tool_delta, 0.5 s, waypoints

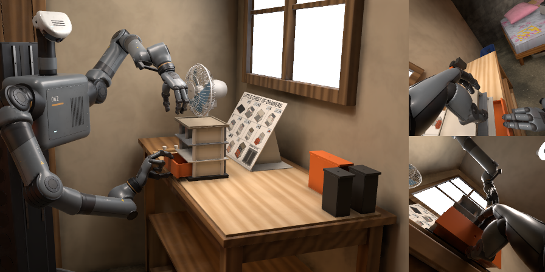R -127 459 1613, 95 -2 31, -3 -100 1, 48, tips 17 12 123, 26 76 124, 6 76 125, -14 43 56. L -109 243 1591, 0 100 0, -69 0 73, 50, tips 17 -13 123, 27 -80 124, 6 -80 124, -13 -40 67. Base. Camera 1262, 0 21 98, 100 -1 0

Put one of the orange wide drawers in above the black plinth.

R500499500500500500507t500496500i500504500m500504500r500500500 L500500500500500500501t501499500i500500500m500499500r500500500 B500500500
